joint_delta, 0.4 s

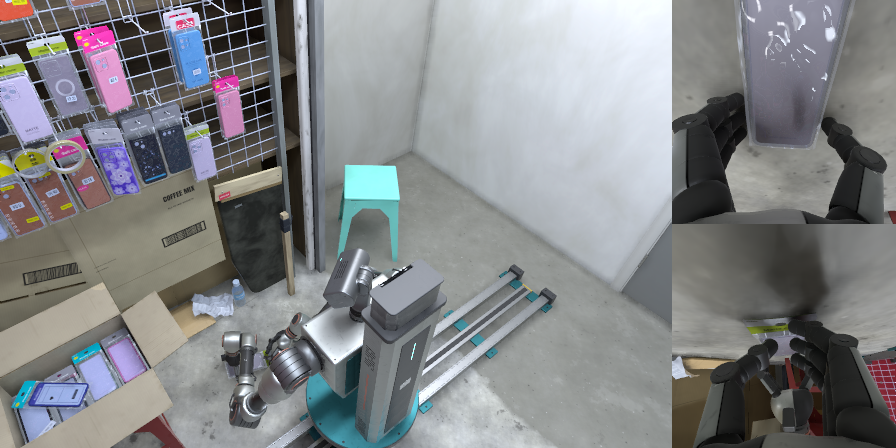R joints 54 8 -122 73 -5 -11 -18, 472 146 36, 19 68 -71, -96 28 1, 13, tips 0 -16 145, 23 14 147, 0 14 147, -23 14 147. L joints 15 25 -38 89 24 -86 17, 518 299 20, 6 5 -100, -96 28 -4, 88, tips 0 54 145, 23 -53 147, 0 -53 146, -23 -53 147. Torso joints 102. Base. Camera -567 603 1937, 56 -45 -69, -62 -78 1

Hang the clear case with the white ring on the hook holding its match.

R495499503493496501497499t500500500i500502502m500500499r500500499 L500500500499500501499479t500488500i500510500m500510500r500511500 B500500500
